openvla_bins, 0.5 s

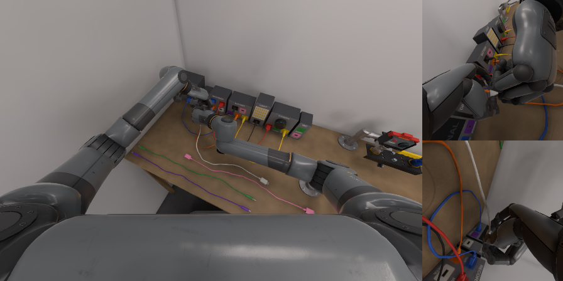R -42 -140 681, 5 -57 82, -100 -2 5, 0, tips 24 33 125, 25 62 124, 6 35 77, -12 33 68. L -42 -155 709, 4 54 84, -97 23 -10, 7, tips 17 -29 108, 25 -60 110, 6 -45 63, -14 -43 57. Base. Head 0 58. Camera 1427, 0 -53 -85

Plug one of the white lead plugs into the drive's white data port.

128 128 127 128 128 128 0 128 128 128 128 128 128 128 128 128 128 128 128 120 114 116 128 128 128 67 128 138 129 129 117 127 128 129 133 128 129 132 128 128 128 128 128
